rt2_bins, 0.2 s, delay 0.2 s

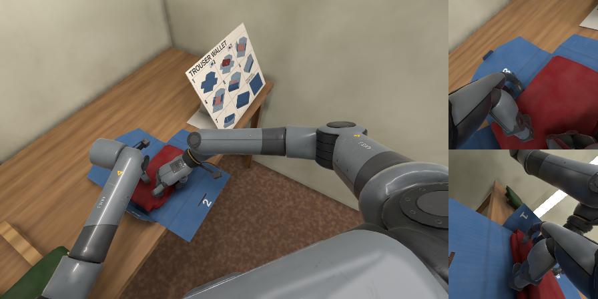R 481 49 25, 7 37 -93, -22 91 35, 30, tips 22 14 108, 27 78 109, 6 44 75, -13 40 66. L 559 115 28, -26 -28 -92, -87 -35 35, 33, tips 17 -15 108, 27 -85 110, 6 -44 75, -13 -41 67. Base. Camera 119 -24 689, 55 -20 -81, -34 -94 0

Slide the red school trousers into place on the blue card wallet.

0 127 130 125 128 128 129 182 127 129 128 128 128 128 128 128 128 128 128 128 127 129 125 128 128 128 214 128 128 128 128 129 128 128 128 128 128 128 128 128 128 128
